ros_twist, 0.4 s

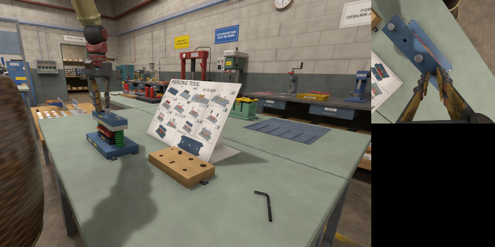R 513 194 1034, 0 0 -100, -60 80 0, 21. Base. Camera 58 -518 1178, 81 53 -26, 55 -83 2

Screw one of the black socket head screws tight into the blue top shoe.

twist: {linear: {x: 0.001, y: 0.002, z: -0.001}, angular: {x: 0.00, y: -0.01, z: 2.17}}
gripper: {position: 0.021}
cmd_vel: {linear: {x: 0.000, y: 0.000}, angular: {z: 0.000}}
